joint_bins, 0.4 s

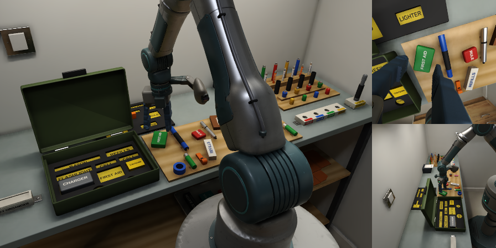R joints 1 38 106 -8 40 -142, 551 -32 940, -6 -8 -99, -54 -84 10, 57. Torso joints 244. Base. Camera -265 309 1572, 73 -37 -57, -44 -90 2

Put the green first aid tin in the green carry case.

129 133 128 127 123 121 161 128 128 128 128
